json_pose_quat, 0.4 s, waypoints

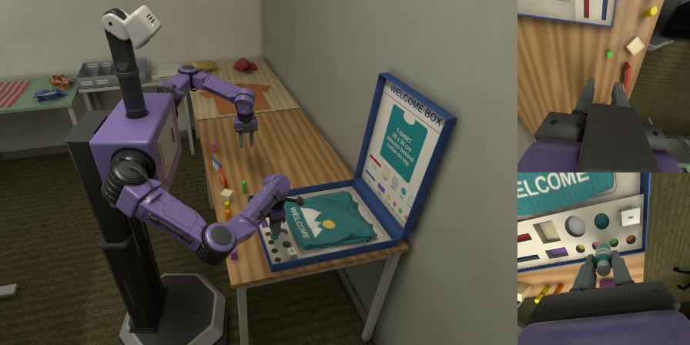R 484 -55 120, 0 0 -100, 24 -97 0, 31. L 372 321 261, 0 0 -100, -99 -16 0, 33. Base. Camera 428 -966 1056, 0 80 -59, 100 0 0
{"right": {"position": [0.484, -0.055, 0.120], "rotation": [0.001, 0.993, 0.119, -0.002], "gripper": 0.031}, "left": {"position": [0.372, 0.321, 0.261], "rotation": [0.001, -0.763, 0.647, 0.001], "gripper": 0.033}, "base": [0.000, 0.000, 0.000]}

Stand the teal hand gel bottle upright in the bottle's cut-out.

{"right": {"position": [0.532, -0.048, 0.104], "rotation": [0.000, 0.993, 0.119, 0.001], "gripper": 0.028}}
